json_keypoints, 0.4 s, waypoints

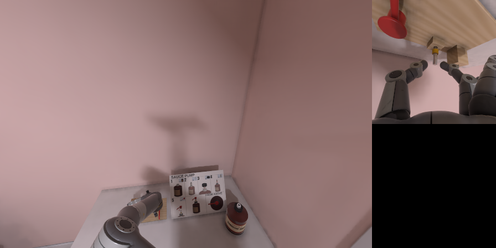R 664 448 95, 57 40 -72, -58 82 0, 29, tips 0 -28 176, 30 124 158, 0 25 178, -30 120 161. Base. Camera 33 158 979, 92 0 -39, 0 -100 0
{"arm": {"points": [596.6, 400.0, 182.1, 678.7, 427.8, 95.5, 650.2, 468.1, 95.5], "thumb": [0.0, -27.5, 175.8], "index": [30.3, 123.5, 158.1], "middle": [0.0, 25.1, 177.8], "ring": [-30.3, 120.0, 161.1]}, "base": [0.0, 0.0, 0.000]}

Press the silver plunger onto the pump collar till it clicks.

{"arm": {"points": [606.5, 408.1, 166.6, 688.5, 436.5, 80.0, 659.5, 476.7, 80.0], "thumb": [0.0, -27.6, 175.9], "index": [30.3, 125.1, 157.4], "middle": [0.0, 25.4, 177.9], "ring": [-30.3, 124.7, 156.6]}}
